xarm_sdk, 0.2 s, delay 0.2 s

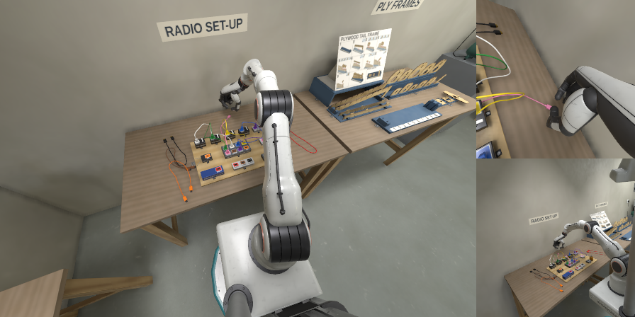R 838 -21 81, -2 1 -100, 73 68 -1, 8, tips 24 46 155, 25 88 157, 9 61 105, -14 57 94, -31 55 85. Base. Camera 14 138 715, 57 -14 -81, -25 -97 0
arm.set_servo_cartesian([838.3, -20.8, 81.0, -179.6, -1.2, 133.1])
arm.set_gripper_position(48)
arm.move_thumb(24.1, 45.8, 154.8)
arm.move_index(24.8, 88.0, 156.7)
arm.move_middle(8.9, 61.5, 105.0)
arm.move_ring(-14.0, 57.2, 93.7)
arm.move_little(-30.5, 55.5, 84.6)
base.move(0.0, 0.0, 0.0)

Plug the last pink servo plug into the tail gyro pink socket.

arm.set_servo_cartesian([863.8, -24.2, 42.6, -179.9, -1.9, 131.9])
arm.set_gripper_position(50)
arm.move_thumb(23.7, 45.1, 154.7)
arm.move_index(25.2, 88.1, 156.5)
arm.move_middle(8.7, 62.1, 105.1)
arm.move_ring(-14.0, 57.1, 93.1)
arm.move_little(-29.8, 55.7, 83.8)
base.move(0.0, 0.1, 0.0)
